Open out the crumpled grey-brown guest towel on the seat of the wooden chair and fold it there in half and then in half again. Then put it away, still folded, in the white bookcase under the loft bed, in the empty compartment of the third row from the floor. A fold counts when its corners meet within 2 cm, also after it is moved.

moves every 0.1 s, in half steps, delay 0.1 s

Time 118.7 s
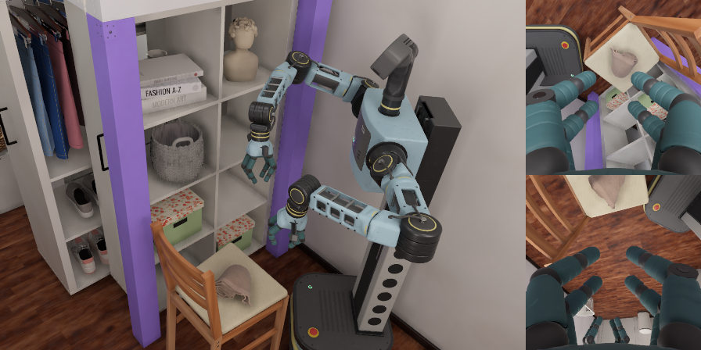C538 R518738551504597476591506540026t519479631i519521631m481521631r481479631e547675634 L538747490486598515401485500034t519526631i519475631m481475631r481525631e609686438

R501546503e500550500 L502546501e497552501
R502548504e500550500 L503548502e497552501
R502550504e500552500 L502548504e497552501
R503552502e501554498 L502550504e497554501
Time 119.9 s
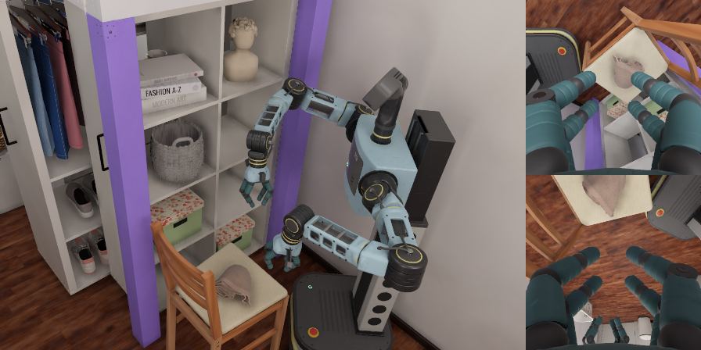C538 R519765551504597476592506540026t519479631i519521631m481521631r481479631e547702634 L538773490486598516401485500034t519526631i519475631m481475631r481525631e609713438

R502556501e501560498 L502556501e497562501
R502560501e498562499 L502558501e497562501
R502552501e500556500 L501552503e497556501
R503554502e500556500 L501554503e497556501
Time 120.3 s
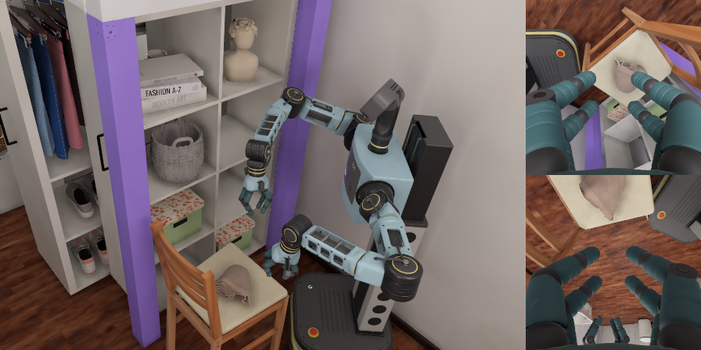C538 R518775551504597476591506540026t519479631i519521631m481521631r481479631e547713634 L538784490486598515401485500034t519526631i519475631m481475631r481525631e609724438

R503556502e500558500 L503556502e497558501
R503556502e500558500 L503554502e498560499
R501554503e500556500 L502552501e498558499
R501550503e501554498 L502550501e497556501
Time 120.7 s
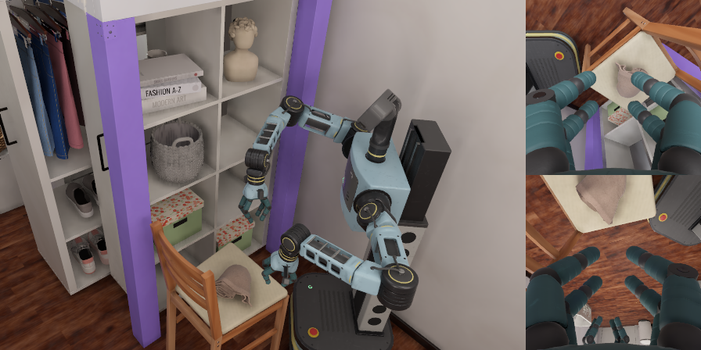C538 R519783551504597476592506540026t519479631i519521631m481521631r481479631e547720634 L538792490486598515401485500034t519526631i519475631m481475631r481525631e609731438

R501546503e501554498 L502548501e497558501
R502540501e501550498 L502540501e498554499
R502532501e501540498 L502532501e498544499
R502524501e501528498 L502522501e498530499
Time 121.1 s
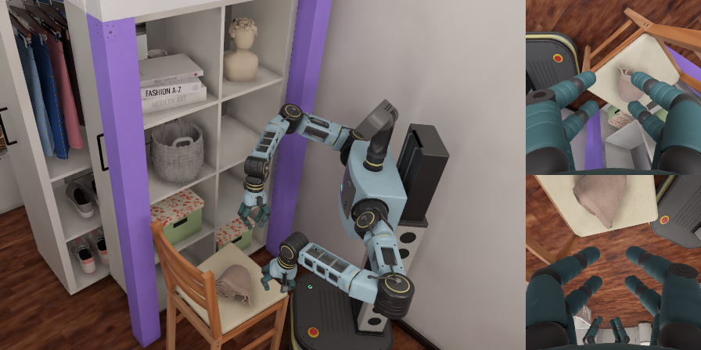C538 R518791551504597476592506540026t519479631i519521631m481521631r481479631e547730634 L538800490486598516401485500034t519526631i519475631m481475631r481525631e609742438

Re500518500 L503514502
hold
hold
L502502501
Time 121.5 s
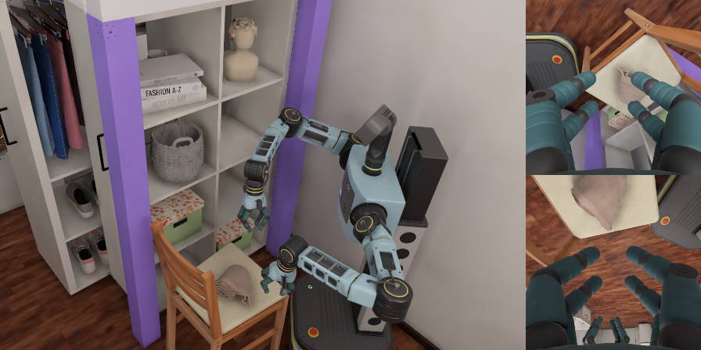C538 R518794551504597476591506540026t519479631i519521631m481521631r481479631e547732634 L538802490485598515401485500034t519526631i519475631m481475631r481525631e609743438

hold
hold
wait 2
R502506501e500506500 L501506503e496510500
R502518501e500518500 L501516503e496522500
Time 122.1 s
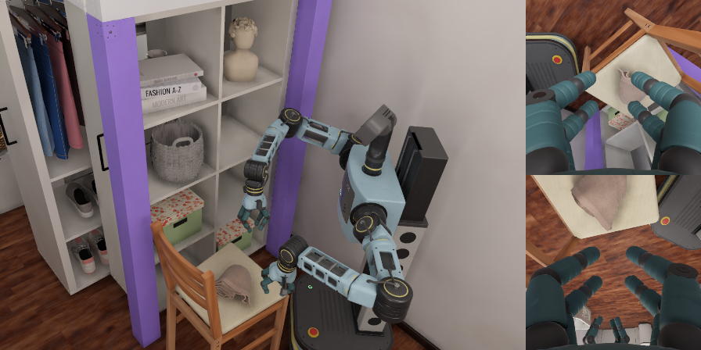C538 R518794551504597476592506540026t519479631i519521631m481521631r481479631e547732634 L538803490486598516401485500034t519526631i519475631m481475631r481525631e609744438

R502532501e500532500 L502530501e497536501
R502546501e500546500 L502544501e498546499
R503558502e498554499 L502558501e497552501
R502560504e498556499 L502560501e497552501
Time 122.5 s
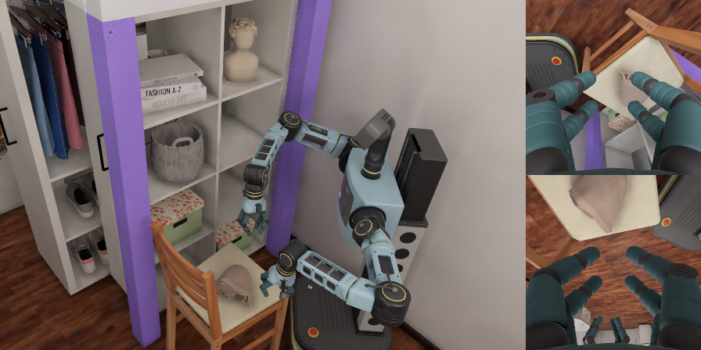C538 R518799551504597476592506540026t519479631i519521631m481521631r481479631e547736634 L538808490486598516401485500034t519526631i519475631m481475631r481525631e609748438

R501558503e500556500 L502558501e497554501
R501558503e500558500 L502558501e497556501
R502558501e500560500 L502558501e497558501
R502558501e498560499 L501558503e497560501
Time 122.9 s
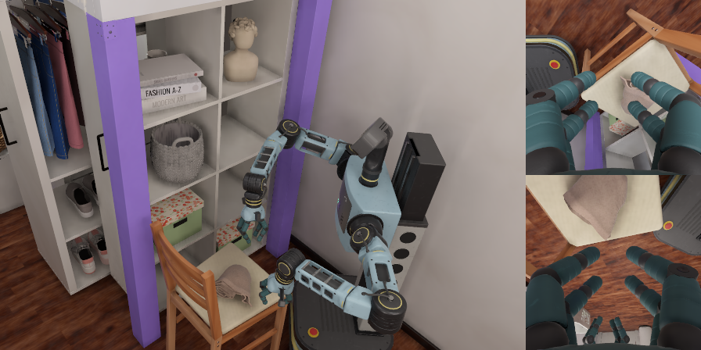C538 R519809551504597476592506540026t519479631i519521631m481521631r481479631e547745634 L538818490486598515401485500034t519526631i519475631m481475631r481525631e609756438

R502554501e500556500 L501552503e497558501
R502554501e500556500 L501552503e498558499
R502552501e500554500 L502550501e498556499
R502550501e500552500 L502550501e498552499
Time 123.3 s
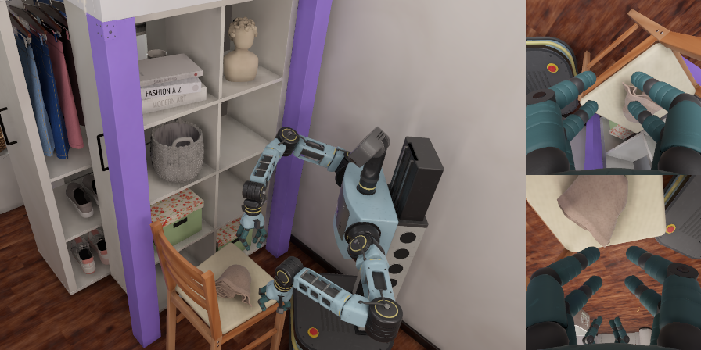C538 R519818551504597476592506540026t519479631i519521631m481521631r481479631e547754634 L538827490486598515401485500034t519526631i519475631m481475631r481525631e609765438

R502546501e500550500 L502548501e498550499
R502544501e500548500 L502546501e498548499
R502544501e500546500 L502542501e498546499
R501542503e501544498 L502540501e498544499
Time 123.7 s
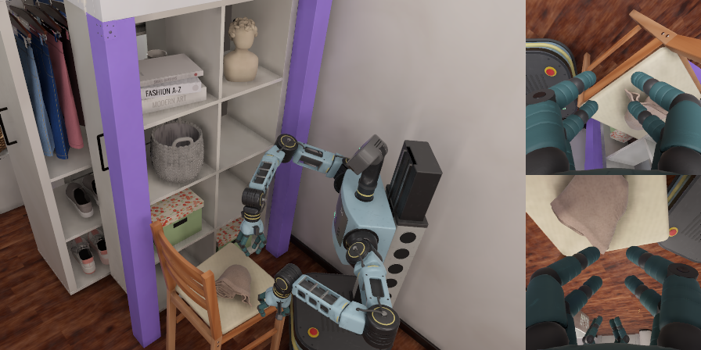C538 R519826551504597476591506540026t519479631i519521631m481521631r481479631e547762634 L538835490486598515401485500034t519526631i519475631m481475631r481525631e609773438

R501546503e501548498 L502546501e497548501
R502550501e501554498 L502552501e497554501
R502552501e500556500 L502552501e498560499
R502546501e500552500 L502546501e498554499
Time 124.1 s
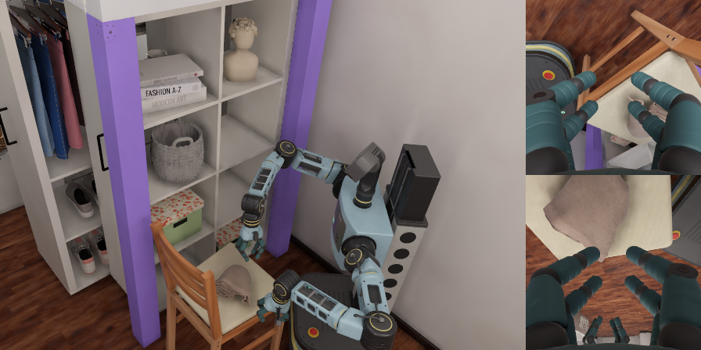C538 R519834551504597476591506540026t519479631i519521631m481521631r481479631e547770634 L538842490486598515401485500034t519526631i519475631m481475631r481525631e609781438

R502536501e500544500 L502534501e500548500
Re501528498
hold
hold
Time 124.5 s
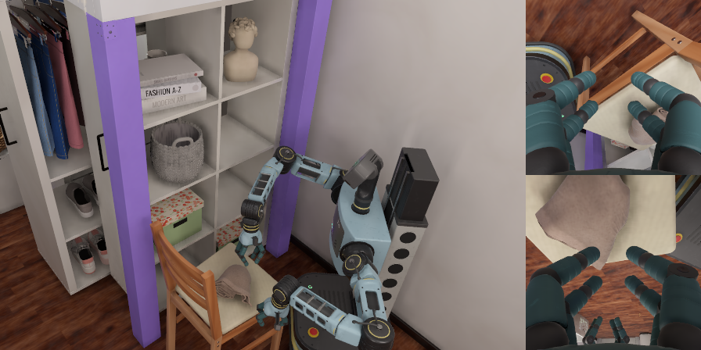C538 R519839551504597476592506540026t519479631i519521631m481521631r481479631e547777634 L538848490486598516401485500034t519526631i519475631m481475631r481525631e609788438

hold
hold
R506506485499494502500 L501502505
R513510466498486503500 L502502508500498500500
R523518435497476505500 L503504515498496499500
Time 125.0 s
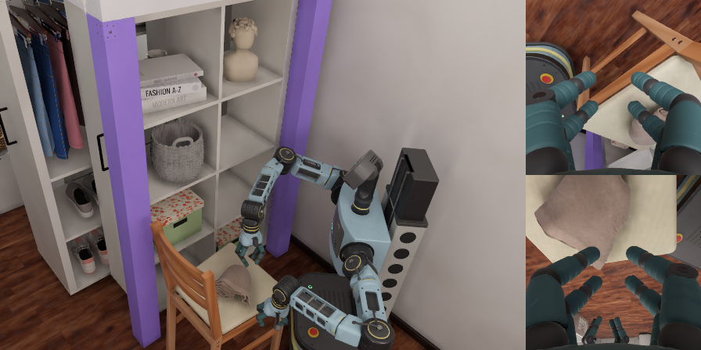C538 R519840550504597476591506541026t519479631i519521631m481521631r481479631e547777633 L538848490486598515401485500034t519526631i519475631m481475631r481525631e609789438

R530526411495468504500 L503504518498494499500
R534532400495464504500 L504504521500492500500
R533538399495466504500 L504504521
R529542406495470504500 L505504519500496500500
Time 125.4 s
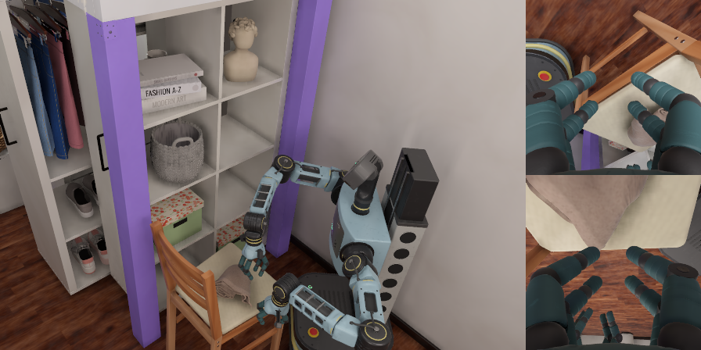C538 R523844536506597476582509556026t519479631i519521631m481521631r481479631e546781623 L539849493485598514401486497034t519526631i519475631m481475631r481525631e607791438

R524544417494476503500 L506504517
R518540432495480501500 L506502513
R513530450495486501500 L504502509
R508520470 L503500506
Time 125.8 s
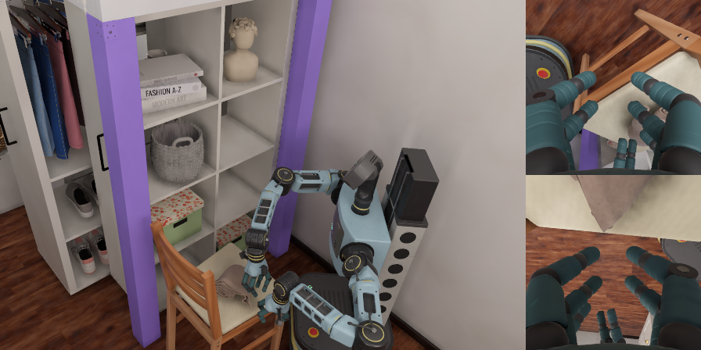C538 R527851522509596474573511567026t519479631i519521631m481521631r481479631e547788608 L540849496485598514401486496034t519526631i519475631m481475631r481525631e606792438

hold
hold
hold
hold
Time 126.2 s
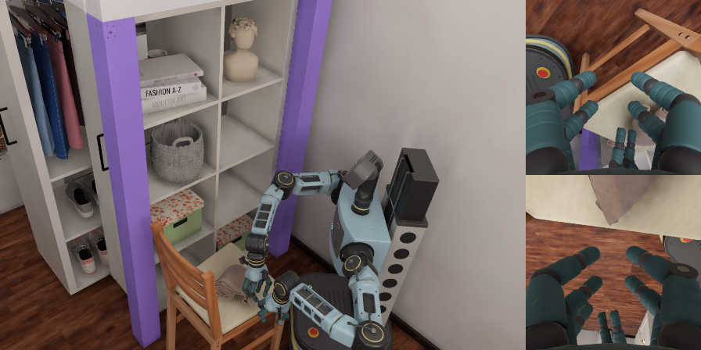C538 R527852520509596473572512568026t519479631i519521631m481521631r481479631e547789607 L540850496485598514401486496034t519526631i519475631m481475631r481525631e605792438

hold
hold
R500498500 L499500502
hold
hold
L501498503
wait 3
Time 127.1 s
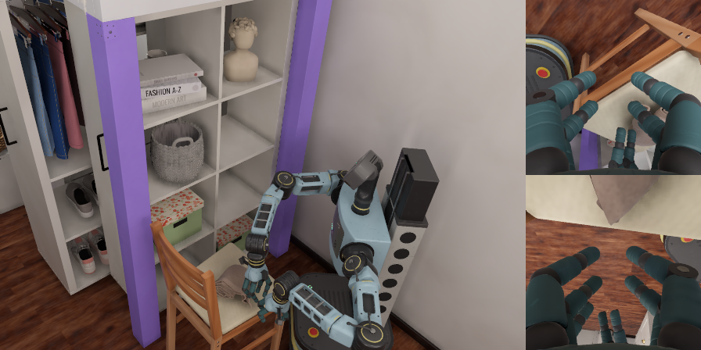C538 R527852520509596473572512568026t519479631i519521631m481521631r481479631e547789606 L539850496485598514401486496034t519526631i519475631m481475631r481525631e605793438

R501510503
R497522505
R495542509
R494554510
R494560510
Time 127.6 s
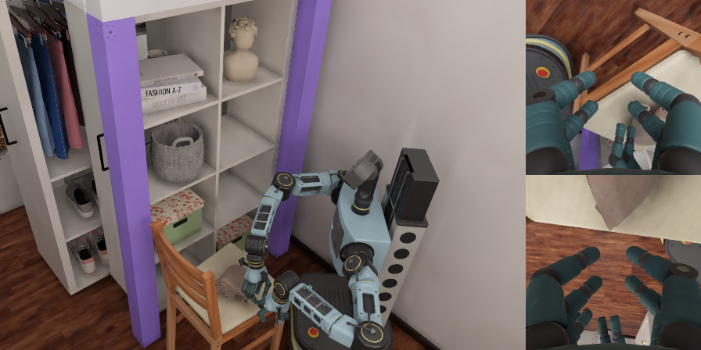C538 R527855520509596473572512568026t519479631i519521631m481521631r481479631e547790607 L539850496485598514401486496034t519526631i519475631m481475631r481525631e605793438

R495556509
R497548505
R499540502
R502532501
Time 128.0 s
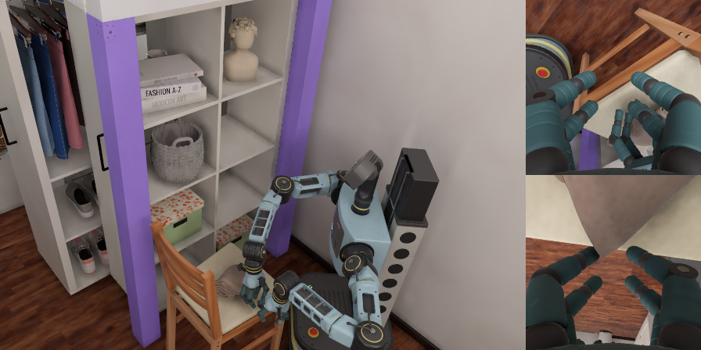C538 R526865522509596473572512568026t519479631i519521631m481521631r481479631e546795607 L539850496485598514401486496034t519526631i519475631m481475631r481525631e605793438

R502522501
R501514503
hold
hold
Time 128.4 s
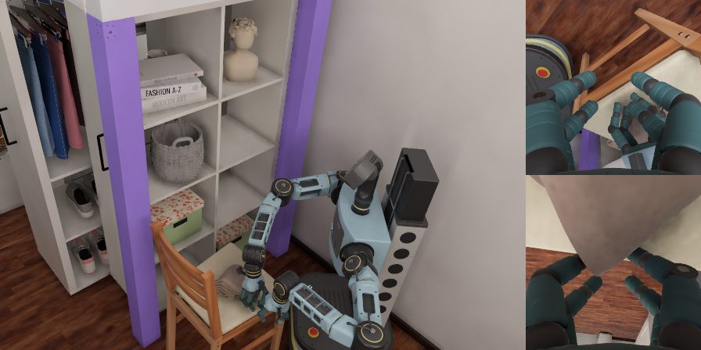C538 R526869522509596473572512568026t519479631i519521631m481521631r481479631e547797606 L539850496485598514401486496034t519526631i519475631m481475631r481525631e605793438

hold
R502498501
hold
Rt500504500i500495500m500495500r500505500
hold
Rt500504500i500495500m500495500r500505500
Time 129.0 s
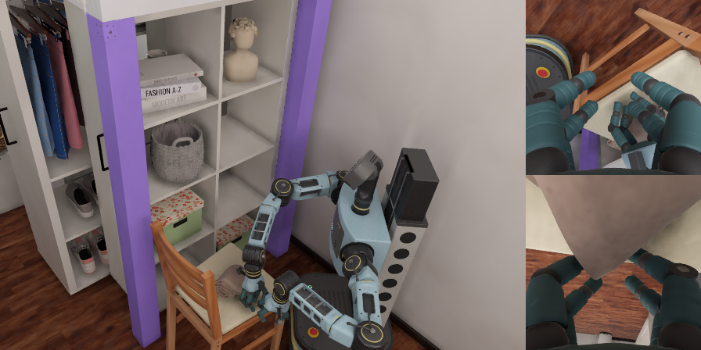C538 R526870522509596473572512568025t519479631i519520631m481520631r481480631e547798606 L539850496485598514401486496034t519526631i519475631m481475631r481525631e605793438

Rt500504500i500495500m500495500r500505500
Rt500504500i500495500m500495500r500505500
Rt500504500i500495500m500495500r500505500
Rt500504500i500495500m500495500r500505500
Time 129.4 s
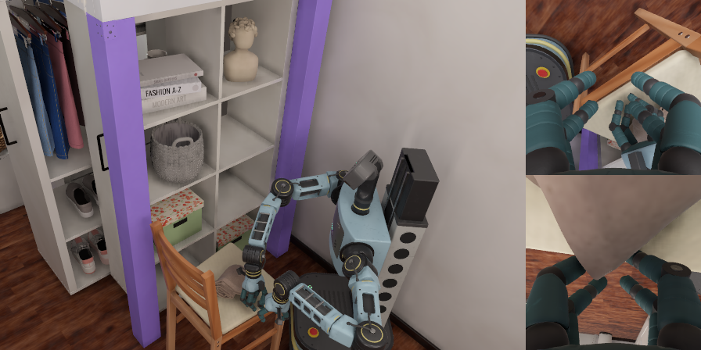C538 R526870522509596473572512568013t519485631i519514631m481514631r481486631e547798606 L539850496485598514401486496034t519526631i519475631m481475631r481525631e605793438

Rt500504500i500495500m500495500r500505500
Rt500504500i500495500m500495500r500505500
Rt500505500i500495500m500495500r500505500
Rt500505500i500495500m500495500r500505500
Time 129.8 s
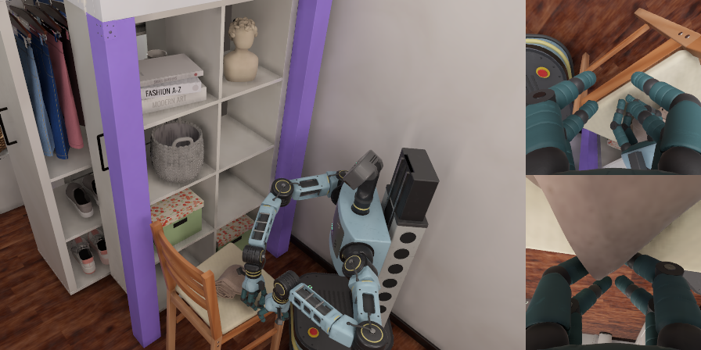C538 R526870522509596473572512568003t519490631i519509631m481508631r481492631e547798606 L539850496485598514401486496034t519526631i519475631m481475631r481525631e605793438

Rt500505500i500494500m500495500r500505500
Rt500506499i500493499m500494499r500506499
Rt500503499i500495498m500496499r500504499
Rt500513494i500481490m500483491r500517491
Rt500522488i500469480m500470481r500530481
Rt500527484i500462472m500464473r500536473
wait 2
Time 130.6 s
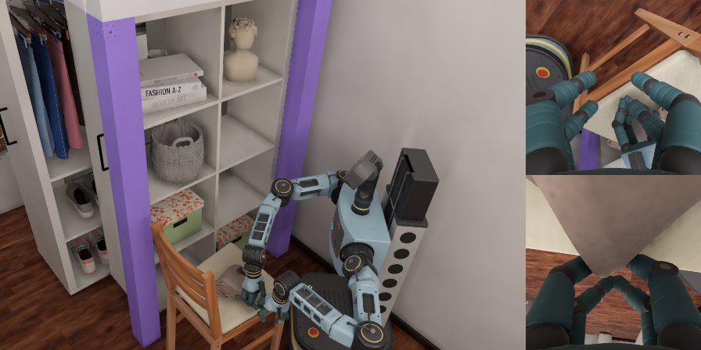C538 R526870522509596473572512568000t518492632i519507632m481505632r481495632e547798606 L539850496485598514401486496034t519526631i519475631m481475631r481525631e605793438

R503490502
R504480505
R507466508
R511456513
R509446524498504499500 L501496505
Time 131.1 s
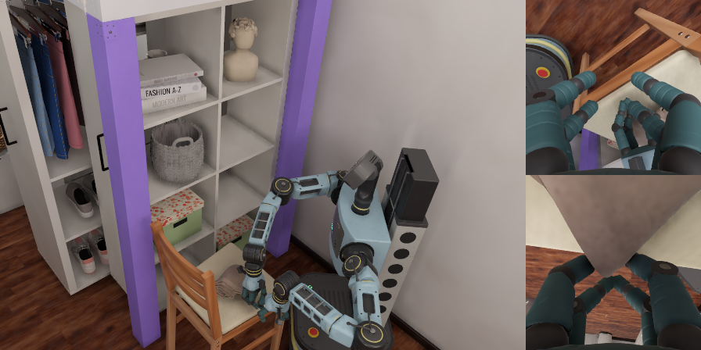C538 R526867522509596473572512568000t518492632i519507632m481505632r481495632e546796607 L539850496485598514401486496034t519526631i519475631m481475631r481525631e605793438

R509438537498506496500 L501492510
R506434554497510494500 L501488514
R504430565497512494500 L501486519
R503428571495514493500 L501486522
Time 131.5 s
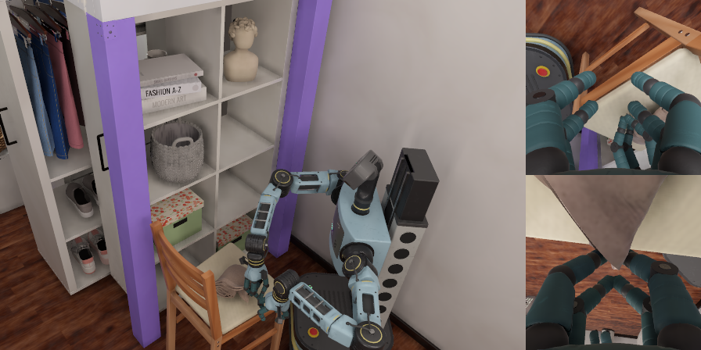C538 R527857528509595472575512565000t518492632i519507632m481505632r481495632e545789618 L539849498485598514401486496034t519526631i519475631m481475631r481525631e604794438

R502428573495514493500 L500488523500502500500
R499434578492516491500 L500492532498508499500
R497442586488518489500e512478599 L497498545498516499500
R492454595485524487500 L495508562497526498500
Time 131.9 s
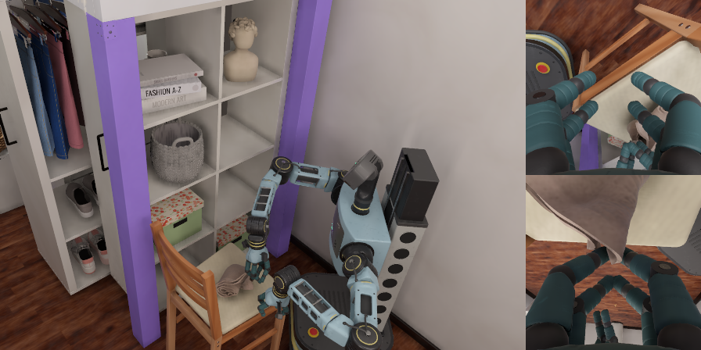C538 R527846540510594467581511558000t518492632i519507632m481505632r481495632e545784632 L539847502486598514401486498034t519526631i519475631m481475631r481525631e599798439

R490462602482526483500 L491516576495534497500
R487470608480528482500 L491522585495540497500
R486472609480528482500 L491524589495542497500
R488474610479528484500 L491524589495544497500
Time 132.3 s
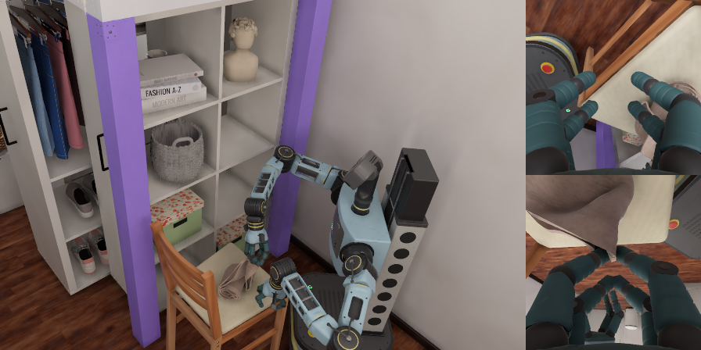C538 R526840553512590458588510547000t518492632i519507632m481505632r481495632e549784647 L538849511490598514402488514034t519526631i519475631m481475631r481525631e588807443

R488476606479528484500 L492522587495542497500
R490480591481524485500 L493520577495538497500
R492484571486518488500 L494516559497530498500
R495490545 L497510537
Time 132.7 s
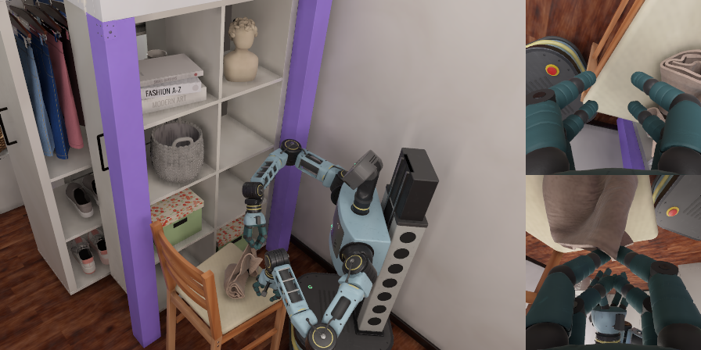C538 R523836571512583445595506530000t518492632i519507632m481505632r481495632e559788667 L537854526496599513408491538034t519526631i519475631m481475631r481525631e572817454

R498494524496506495500
hold
hold
hold
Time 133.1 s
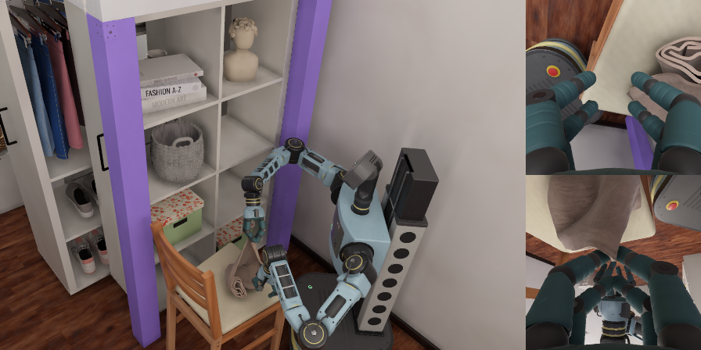C538 R523835576512581442596504526000t518492632i519507632m481505632r481495632e561789669 L536855530497599513410492544034t519526631i519475631m481475631r481525631e570818456

hold
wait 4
L500502512500494500500
L498504524499488502500
L496508544499478502500
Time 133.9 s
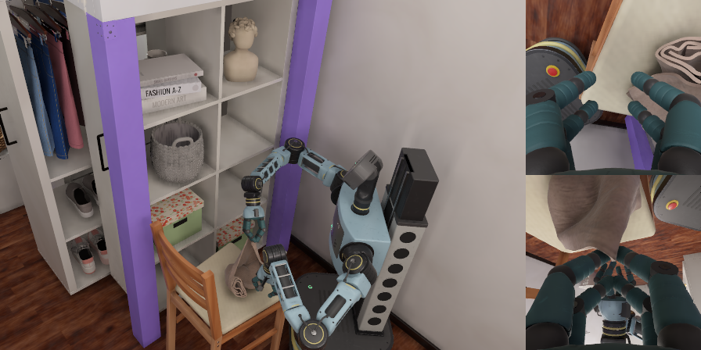C538 R523835576513581442596504526000t518492632i519507632m481505632r481495632e561789669 L536855530497599513410492543034t519526631i519475631m481475631r481525631e570819456

L493512561499468502500
L492516571497462501500
L490516577497458501500
L492518578499458502500e453516570
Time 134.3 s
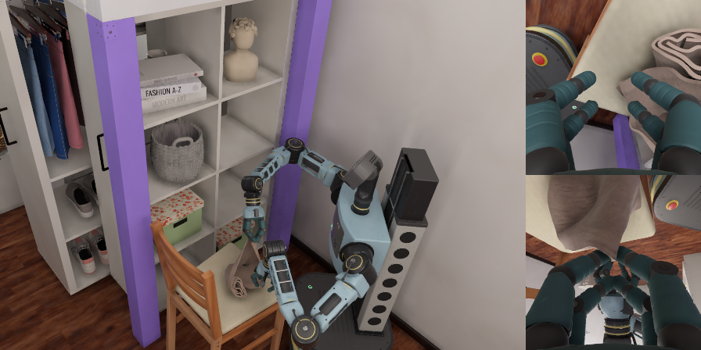C538 R523835576513581442596504526000t518492632i519507632m481505632r481495632e561789669 L535856538495599511405492529034t519526631i519475631m481475631r481525631e564822463

L491516576499460502500e458508566
L493514565501466503500e465504556
L495510550500474500500
L498506531502482501500
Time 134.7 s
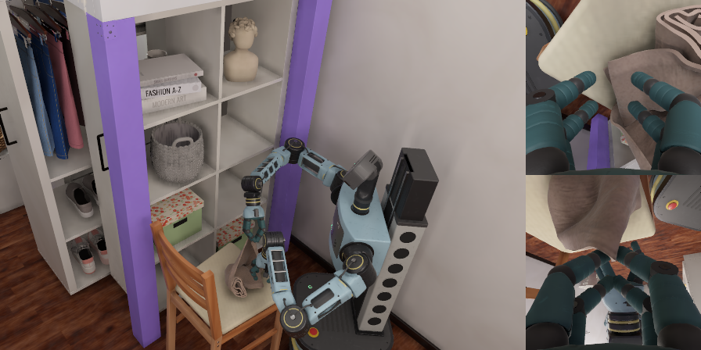C538 R523835576513581442596504526000t518492632i519507632m481505632r481495632e561789669 L533859550492599508401492507034t519526631i519475631m481475631r481525631e557824474

R503498499
hold
L500500500500500500500
hold
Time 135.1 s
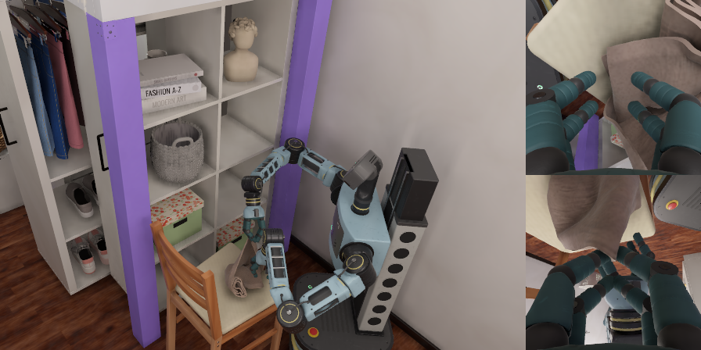C538 R523835576513581442596504526000t518492632i519507632m481505632r481495632e561789669 L533860554491599508400491500034t519526631i519475631m481475631r481525631e555825478

hold
L502502501502504508500
L502506501505508515500
L503512502508514526500
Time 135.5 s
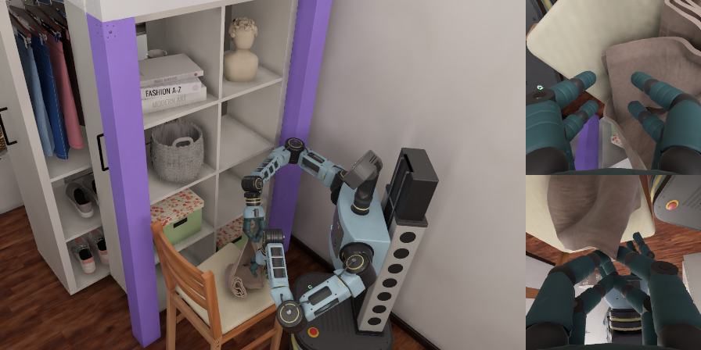C538 R523835576513581442596504526000t518492632i519507632m481505632r481495632e561789669 L533860554491599508400491500034t519526631i519475631m481475631r481525631e555825478

L503518502511520534500
L505520503512524539500
L505522503514524540500
L503522502512520535500
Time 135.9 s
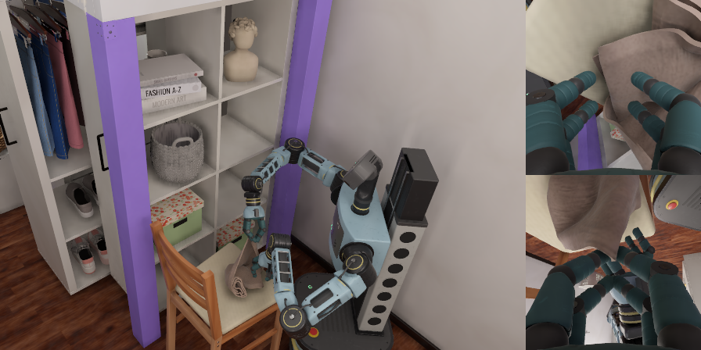C538 R523835576513581442596504526000t518492632i519507632m481505632r481495632e561789669 L533863555473595516405472510034t519526631i519475631m481475631r481525631e560826471

L500524500508516526500
L496524500
L493524500
L493518500
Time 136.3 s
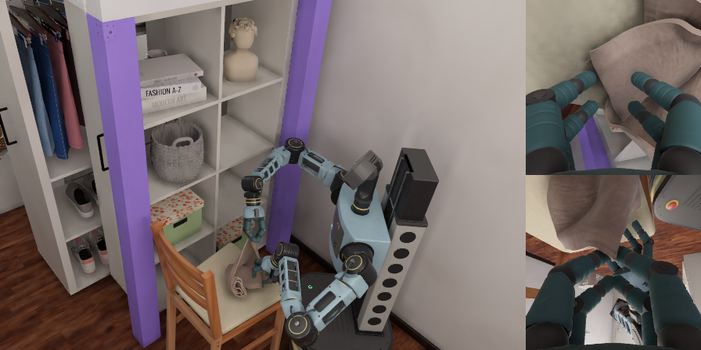C538 R523835576513581442596504526000t518492632i519507632m481505632r481495632e561789669 L532867555463590523410459516034t519526631i519475631m481475631r481525631e563827468

L496512500502500501500
L498506499
hold
hold
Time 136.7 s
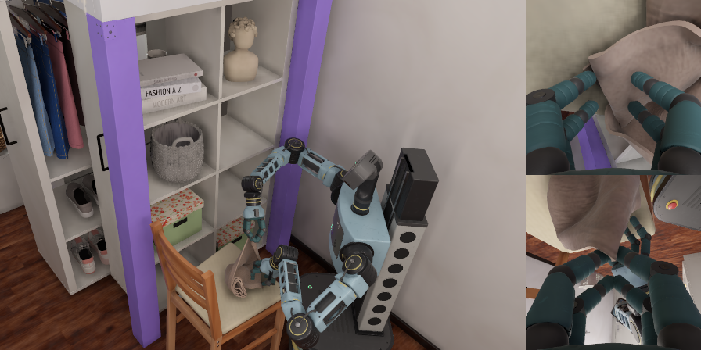C538 R523835576513581442596504526000t518492632i519507632m481505632r481495632e561789669 L531869555462589524411458516034t519526631i519475631m481475631r481525631e564828467

hold
hold
L500504500
L498506499
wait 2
